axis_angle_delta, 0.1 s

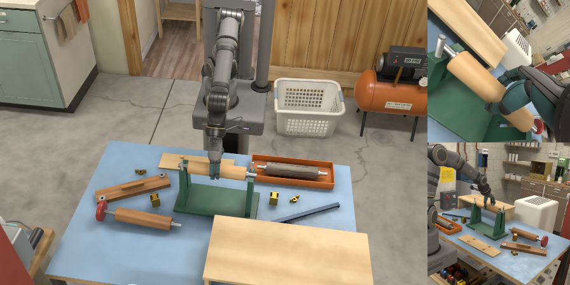R 544 58 1030, 0 2 -100, 100 -4 0, 37, tips 12 14 104, 20 64 105, 6 64 105. Base. Camera 1471 199 2024, -72 -12 -68, -16 99 0

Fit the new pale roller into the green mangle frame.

position: -0.1 0.0 -2.4; gripper: 2.2; thumb: 0.1 1.9 -0.4; index: -0.1 -1.0 -0.2; middle: 0.0 -1.0 -0.3
base: 0.0 0.0 0.0
